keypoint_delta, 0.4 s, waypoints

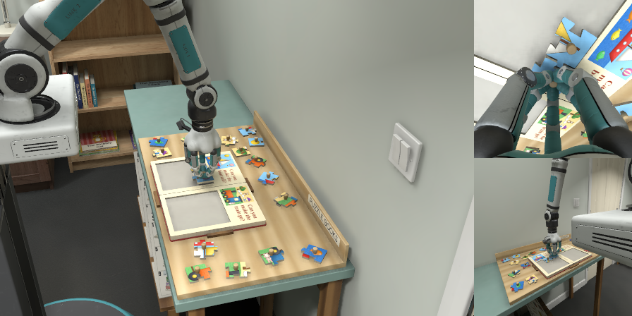R -87 849 1293, 0 100 0, 98 0 -18, 6, tips 0 -10 146, 10 -3 147, 7 9 146, -7 9 146, -10 -3 147. Base. Camera 911, 1 53 85, 100 -1 0

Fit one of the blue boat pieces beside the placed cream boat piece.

R499501499495501500504501499t500517489i474507481m485480482r515479482l525509482 B500500500
